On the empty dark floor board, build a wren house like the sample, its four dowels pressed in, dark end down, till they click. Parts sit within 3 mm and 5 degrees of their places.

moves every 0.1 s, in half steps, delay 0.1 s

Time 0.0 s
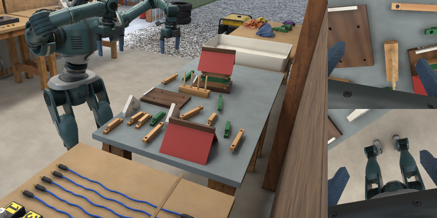C527 R441604594500600500431500428110e385562545 L511619664500600500569500573110e484562734

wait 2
L503500497497502497500
L508500492493504494500
L514500485490504491500
L522500479485506488500
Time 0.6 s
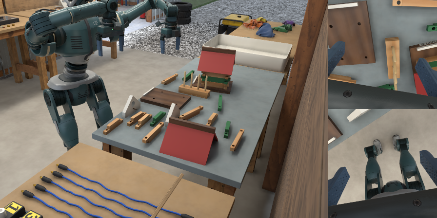C527 R441604594500600500431500428110e385562545 L513619662504600496570500571110e484563735

L527496474479510484500
L531492467474512479500e497524518
L535486459470514474500e495526519
L537480454466516471500
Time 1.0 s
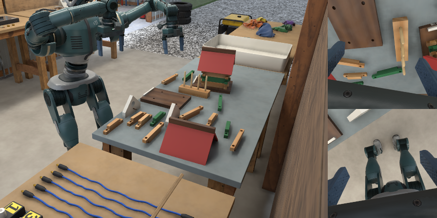C527 R442604594500600500431500428110e385562545 L519618655517596477576502565110e484568738

L539470446463520466500
L540458440460522461500e499546518
L535444437458524456500e500550515
L528430433455526451500e500554515
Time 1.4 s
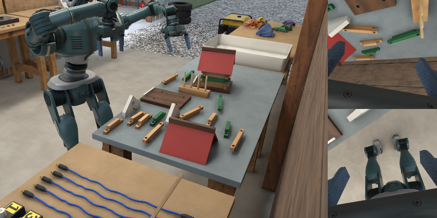C527 R442604594500600500431500428110e385562545 L527609643535578448585496552110e484578742

L520412431452528446500
L509396434449530441500
L495384439451530434500
L488396449462530424500e507552496
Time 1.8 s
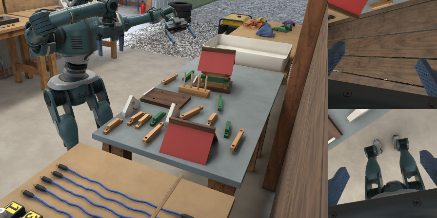C527 R442604594500600500431500428110e385562545 L529588629545535418589475538110e485590743

L489432462483526421500e505530497
L493470471499520421500e505514497
L490492475508518421500e502500499
Re500500502 L479502476512518422500e500496500
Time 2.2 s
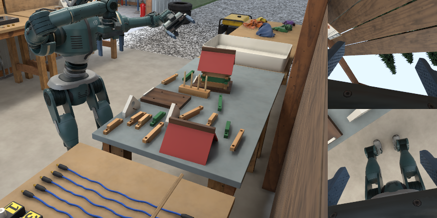C527 R442604594500600500431500428110e385562545 L527579622541505409566430526110e485594743

L471506478514520421500
L459510481513524419500
L448502485509528409500
L431474487501532399500
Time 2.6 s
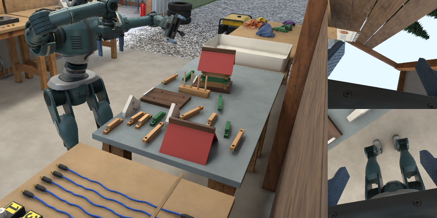C527 R442604594500600500431500428110e385562545 L518580618524492403516402512110e485592743

L416454489492536393500
Re500496500 L405458492489540390500e509512490
Re500500502 L401482499491542390500e511508488
L393502508493546381500e514504487
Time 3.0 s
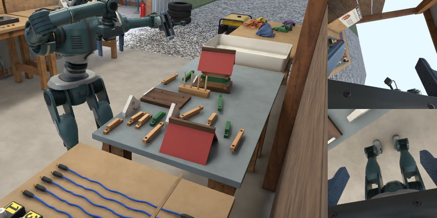C527 R441604594500600500431500428110e385561545 L504573617495481402459411519110e486594742

Re500500502 L389528513495550375500e514502485
L411554518498546388500e514500485
L434570524501544399500e514500485
Re498500500 L453582531506544404500e512496485
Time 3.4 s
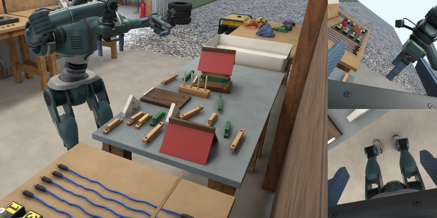C527 R442604594500600500431500428110e385561545 L482582620451506413415477547110e489595739

L470584538509546407500e515494483
Re502506499 L489582543512546412500e515490481
L509580546516544420500e513488483
Re502502500 L524572550519542424500e513484483
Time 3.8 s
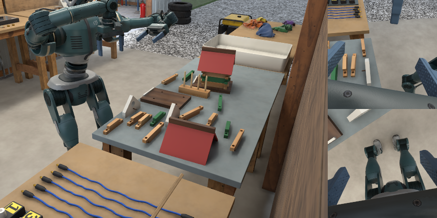C527 R442604594500600500431500428110e385562545 L479600629443548434435523573110e491593735

L539564551522538431500e511486482
L548554554525534436500e508486485
L554544555527532443500e508484485
L558530556527528449500e505480489
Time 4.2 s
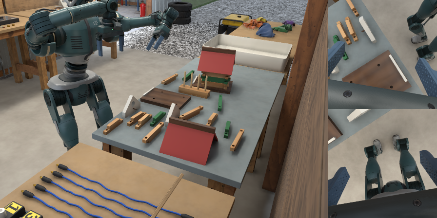C527 R442604594500600500431500428110e385562545 L487610639457578455467533588110e493590733

L558520556528524454500e505480489
L556510554529522460500e504482491
L554504549527518466500e505484489
L548498545524514471500e502484492
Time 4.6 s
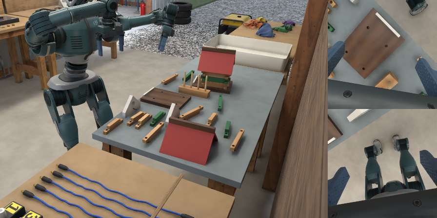C527 R441604594500600500431500428110e385562545 L501614651481596481494518598110e494586731

L539492541523510475500e501486496
L532490535520508480500e501488496
L528492528517506484500e501490496
L521494522513504489500
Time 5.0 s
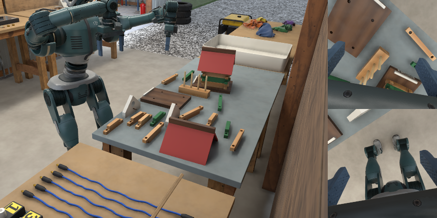C527 R441604594500600500431500428110e385562545 L508613658495600494502506600110e494584730

L514494516508504492500
L508496508505502495500
L503498503
hold
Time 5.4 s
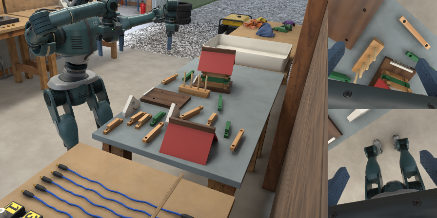C527 R442604594500600500431500428110e385562545 L511612661500600500504500600110e494583729

hold
R486502484500506500500 L519518499500498500460
R468504463500512500500 L540540496498494500460
R448508437500518500500 L566566494498492500460
R432512421500524500500 L582582494500490500460
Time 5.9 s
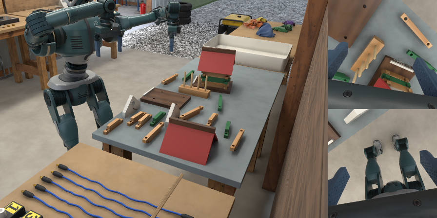C527 R437604589500600500427500432110e377563541 L516617660500600499501501600092e495584729

R421512412500528500500 L588594494500488498460
R419512407500528500500e383528464 L580596494499488498460
R420512407500528500500e384526477 L552584497499494498460
R420512407500528502500e386530485 L523564500499498498467
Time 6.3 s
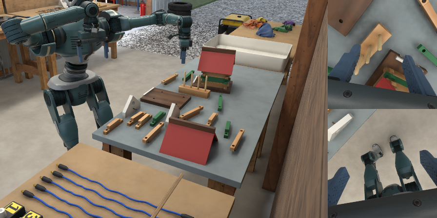C527 R421607570501600500415501448110e353569533 L533637659500600499493501600056e497588725

R419512407500530502500e390534495 L504536501
R419512407500530500500e394536504
R420512407500528500500e400534512
R421512405498528500500 L500500500
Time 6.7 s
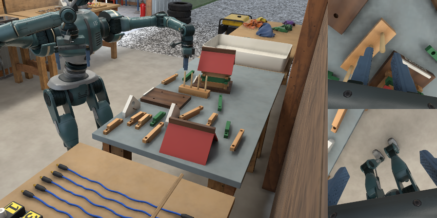C527 R405609552501600500406501465110e335575533 L535643659501600499493501600027e497589725

R424512408498528501500
R429510416498526501500
R445508434500520500500
R460504453500514500500
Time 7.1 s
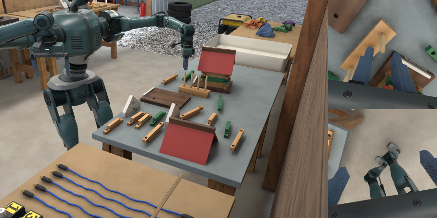C527 R387612532501600499401500486110e315584538 L535643659501600499493501600027e497589725

R482502475
hold
hold
hold
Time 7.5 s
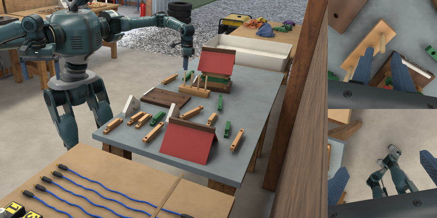C527 R384612527501600500400500490110e314585539 L535643659501600499493501600027e497589725

L500528500
L502558500e500504498
L502580500
R500500500 L502584500500498500500
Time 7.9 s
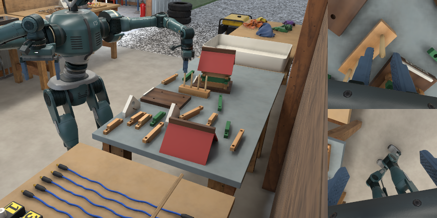C527 R384612527500600499400500490110e314584539 L535649659501600499493501600027e497590725

L500580502
L500566502
L500538500
R500500500500502500500 L500514500
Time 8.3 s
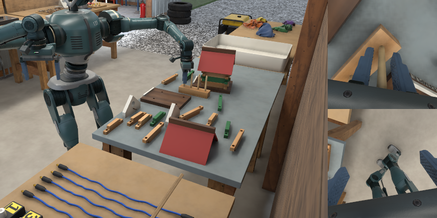C527 R384612527500600499400500490110e314584539 L535666659501600500492501600027e499593723

hold
L500500500500500500472
hold
hold
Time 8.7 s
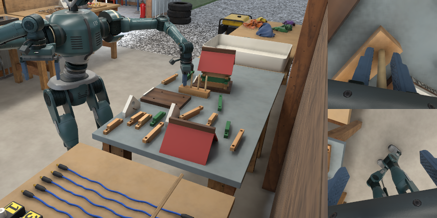C527 R384612527500600499400500491110e314584539 L535667659501600499492501600020e499593723

hold
hold
hold
hold
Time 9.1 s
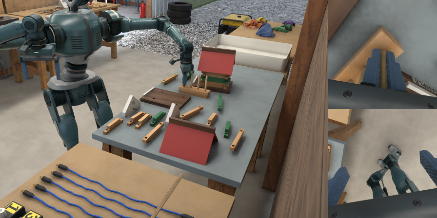C527 R384612527500600499400500491110e314584539 L535667659501600499492501600009e499593723

hold
L500474500
L500444498
L495414495
L482404483
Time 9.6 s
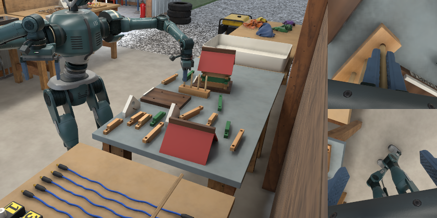C527 R384612527500600499400500491110e314584539 L535657659501600499492501600009e498591724

L451434457
L421480430e514486469
L404508416e520490455
L401512413e521488443
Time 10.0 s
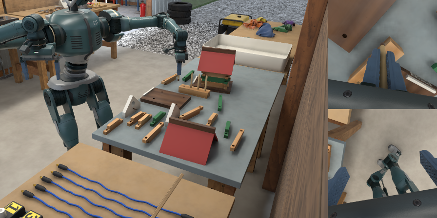C527 R384612527500600499400500491110e313584539 L520649646501600500492500600009e500588719

L400512415
L402510415
L405514418498502501500
L414524426
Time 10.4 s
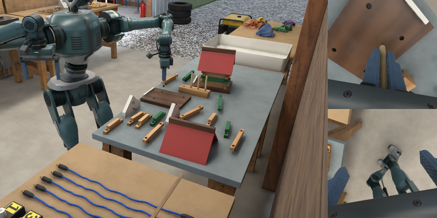C527 R384612527500600499400500491110e314585538 L499652629501600499492501600009e504587703

L444536453
L475544477
L495532495
L500512500
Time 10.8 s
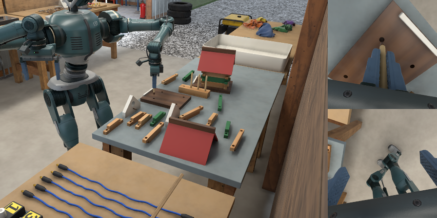C527 R384612527500600499400500491110e314585538 L492659622500600499493501600009e505590695

hold
hold
L500510500500500498500
L500522498
L500526498
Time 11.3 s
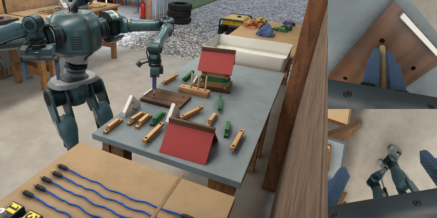C527 R384612527500600499400500491110e314585538 L492661622501600499493501600009e506591694

L500520500
L500518500
L500516500
L500512500
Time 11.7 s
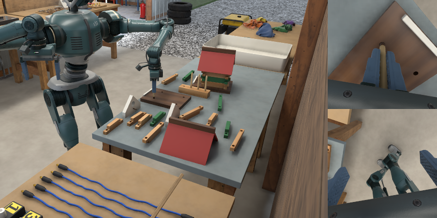C527 R384612527500600499400500491110e314585538 L492665622501600499493501600009e506593694

hold
hold
L500518502
L500526502e500504494
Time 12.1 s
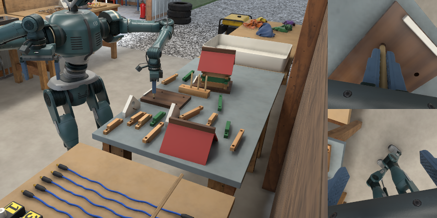C527 R383612527500600499400500491110e314585538 L492665622501600499493501600009e506593694

L500532500
L500536502
L500536502
hold
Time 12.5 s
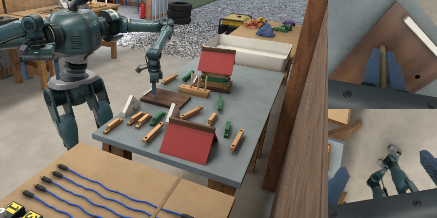C527 R383612527501600499400501491110e313584539 L492667622502600499492501600009e506593693

hold
L500520502
L500514502
L500508500
L500502500500500500519
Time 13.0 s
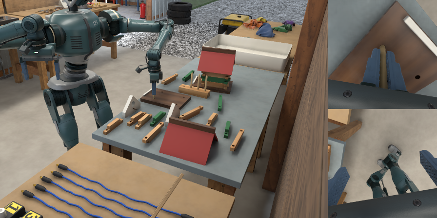C527 R383612527500600499400500491110e314584539 L492667622502600499492501600009e506593693

hold
R500500500
hold
L500494500
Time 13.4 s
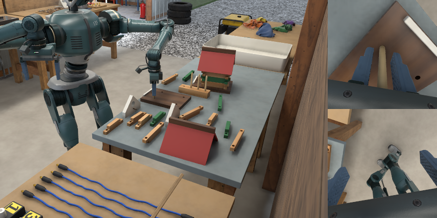C527 R384612527500600499400500491110e314584539 L492667622502600499492501600028e506593693

L500474500
L500446498500500498500
L500414498
L506392501
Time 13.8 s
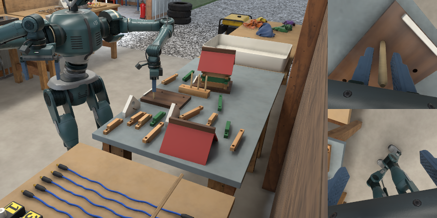C527 R384612527500600499400500491110e314584539 L492657622503600499492501600028e505589694

L529398518500492500500
L555420535500484502500e491470549
L586452553500476502500e488482561
L603476564502470500500
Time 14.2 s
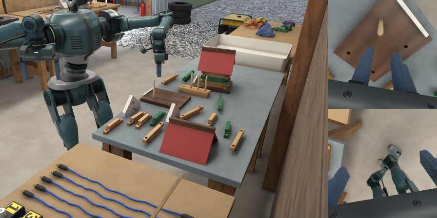C527 R383612527500600499400500491110e314584539 L502639628502600498482502598028e504583704

L608490569502468500500
L610490570500468500500
L610488570500468500500
L608490569500470500500
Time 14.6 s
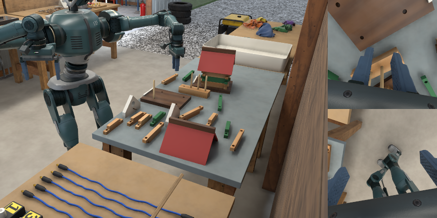C527 R384612527500600499400500491110e314584539 L526637643501600499460501592028e501584714

L605498564500470498500
L594508559500474498500
L560528538500484498500
L525542515500492498500
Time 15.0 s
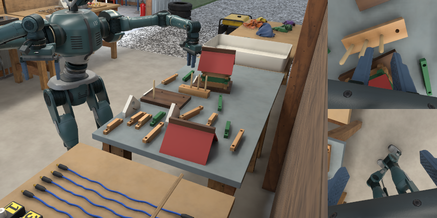C527 R384612527500600499400500491110e314584539 L544638654501600499444502583028e501586716

L504534501
L498514500500500500500e500498500
Le500492498
L500498498
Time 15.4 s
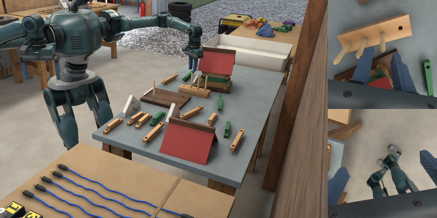C527 R384612527500600499400500491110e314584539 L545643655502600499443502582028e501587716

hold
L500502500
L500518500
L500538500
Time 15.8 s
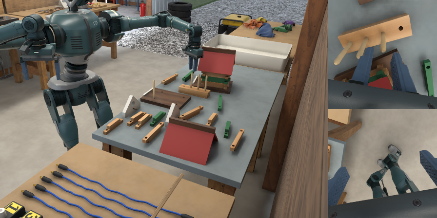C527 R383612527500600499400500491110e314585539 L545644654502600499443502582028e501587716

L500556500
L500566502
L500570502
L500568500
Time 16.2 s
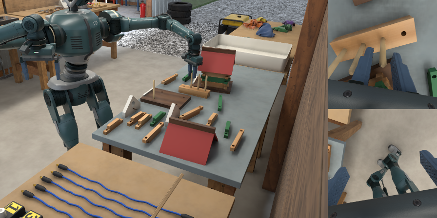C527 R384612527500600499400500491110e314585539 L545657655502600499443501582028e501591715

L500558500
L500544500
L500524500
L500510500
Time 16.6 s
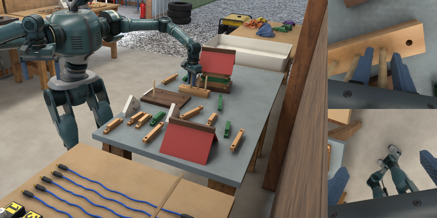C527 R384612527500600499400500491110e314585539 L545666655502600499443501582028e502593714

hold
L500500500500500502472
hold
hold
